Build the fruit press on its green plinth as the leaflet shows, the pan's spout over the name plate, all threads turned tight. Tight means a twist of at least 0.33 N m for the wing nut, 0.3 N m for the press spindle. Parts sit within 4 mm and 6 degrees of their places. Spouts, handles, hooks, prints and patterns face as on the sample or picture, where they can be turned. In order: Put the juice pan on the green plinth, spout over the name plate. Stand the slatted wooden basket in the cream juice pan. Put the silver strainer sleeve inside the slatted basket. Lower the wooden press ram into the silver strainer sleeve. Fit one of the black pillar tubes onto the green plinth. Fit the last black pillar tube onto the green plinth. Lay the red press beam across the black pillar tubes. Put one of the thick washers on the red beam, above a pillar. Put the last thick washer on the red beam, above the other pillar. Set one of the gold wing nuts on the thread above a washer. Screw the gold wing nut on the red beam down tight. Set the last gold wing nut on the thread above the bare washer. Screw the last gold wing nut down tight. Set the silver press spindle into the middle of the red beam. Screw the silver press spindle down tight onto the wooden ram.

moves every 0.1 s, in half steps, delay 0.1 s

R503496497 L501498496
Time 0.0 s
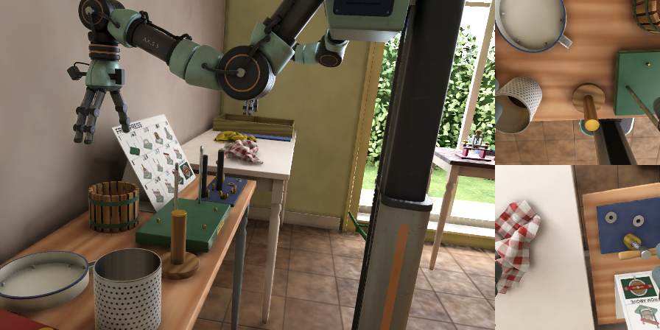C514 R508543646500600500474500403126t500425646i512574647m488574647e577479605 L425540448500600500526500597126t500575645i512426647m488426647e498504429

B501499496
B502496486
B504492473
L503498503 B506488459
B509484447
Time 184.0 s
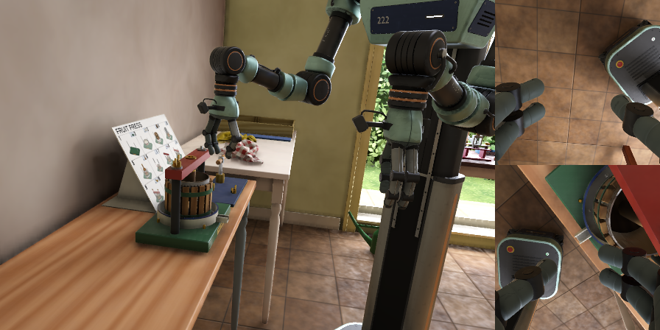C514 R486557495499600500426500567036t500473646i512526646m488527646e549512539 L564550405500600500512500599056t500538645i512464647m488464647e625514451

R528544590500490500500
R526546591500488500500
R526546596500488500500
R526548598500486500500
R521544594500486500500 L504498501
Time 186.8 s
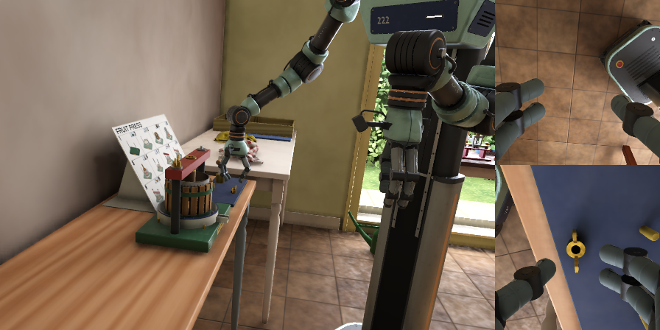C514 R494602584500600500406500534037t500473646i512527646m488526646e555495602 L564550405500600500512500599056t500538645i512464647m488464647e625514451

R507528498497502501500t500509498i500494499m500494499
R505536498t500503500i500498500m500497500
R503538499t500508498i500494499m500494499
R503532499t500518493i500486496m500486496
R504522499t500502500i500499500m500499500
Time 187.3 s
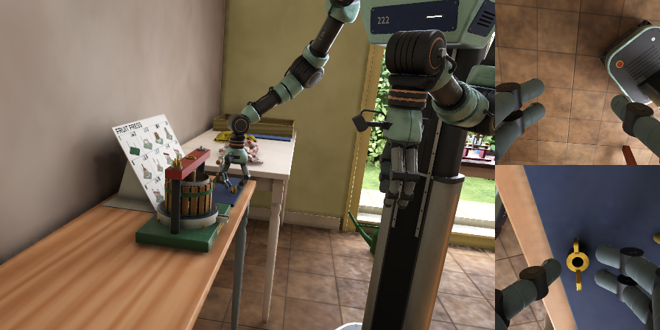C514 R495610584500600499406500535025t500479644i512522646m488522646e554499597 L564550405500600500512500599056t500538645i512464647m488464647e625514451

R502510501t500494502i500503501m500503501
Rt500487505i500507503m500507503
hold
Rt500497501i500501501m500502501
hold
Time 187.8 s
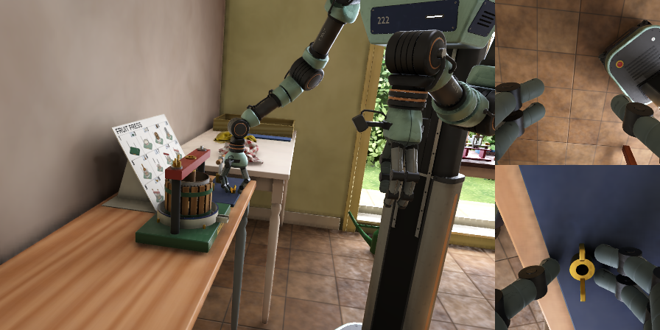C514 R495612584500600499406500535030t500475646i512523647m488522647e554501594 L564550405500600500512500599056t500538645i512464647m488464647e625514451

Rt500501499m500501500
Rt500506500i500495500m500495500
R497498503t500506500
R496498505i500494500m500495500
Rt500506500i500494500m500495500
Rt500506500i500494500m500495500
Rt500506500i500494500m500495500
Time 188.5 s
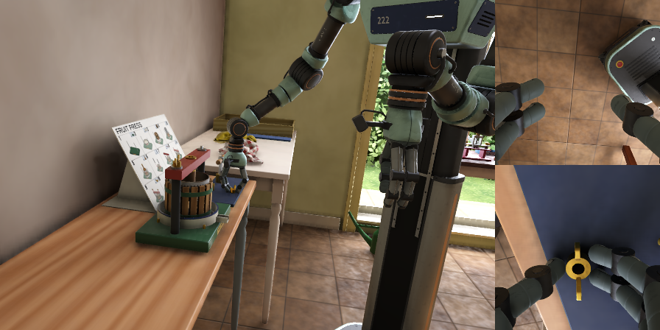C514 R494612584500600499406500535018t500482646i512517647m488517647e553501593 L564550405500600500512500599056t500538645i512464647m488464647e625514451

Rt500501500i500499500m500494500
Rt500506497i500496498m500496498
Rt500511495i500492496m500493497
Rt500515493i500489495m500491495
Ri500490496m500491496
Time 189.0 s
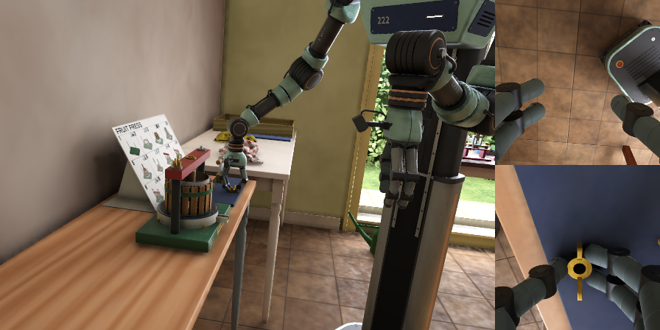C514 R494612584500600499406500535012t500485646i512514647m488514647e553501593 L564550405500600500512500599056t500538645i512464647m488464647e625514451

Rm500491496
Rt500513495
R500490500
R497476501500498500500
R487464506502492501500
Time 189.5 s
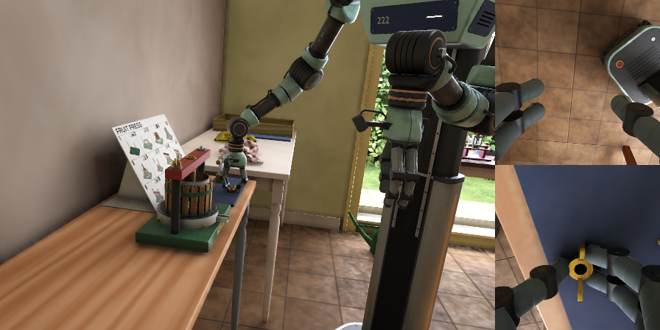C514 R494612584500600499406500535011t500486645i512514646m488514646e553501594 L564550405500600500512500599056t500538645i512464647m488464647e625514451

R473454512500484500500
R454444516500474500500
R435434518500462500500
R427430509500454500500
R427432496500450500500
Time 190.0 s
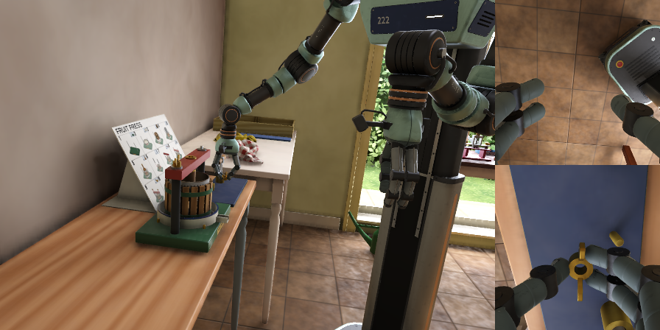C514 R484599588500600500401500516011t500486645i512514646m488514646e548494600 L564550405500600500512500599056t500538645i512464647m488464647e625514451

R435434480500448500500
R445434464499446502500
R461434446499444502500
R472430433500438500500
R482426424500434500500
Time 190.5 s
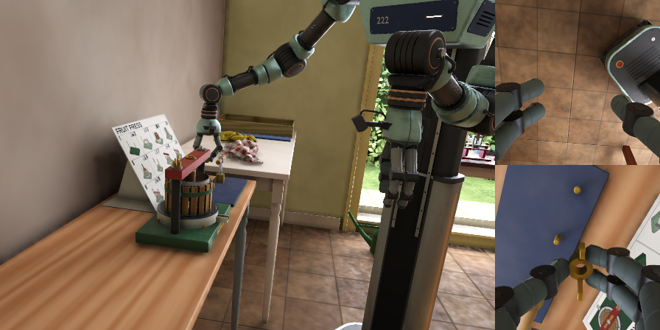C514 R467582580500600499406499466011t500486645i512514646m488514646e538490598 L564550405500600500512500599056t500538645i512464647m488464647e625514451

R489424416500432500500
R500426415500434500500
R506422409498434499500
R510426417500440500500
R510434427500448500500
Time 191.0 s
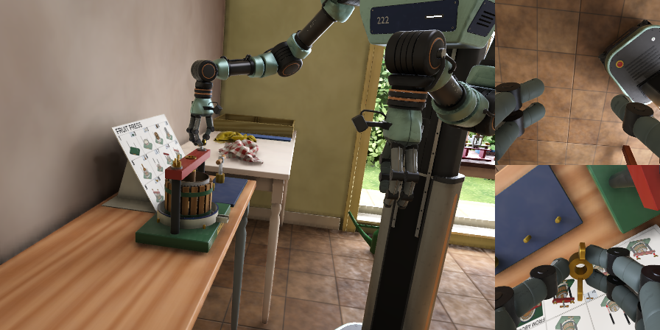C514 R464562558500600499444499417011t500486645i512514646m488514646e534490595 L564550405500600500512500599056t500538645i512464647m488464647e625514451

R511450436498456499500
R511468443498464499500
R512490447500472500500
R511508451500476500500
R509522461500482500500
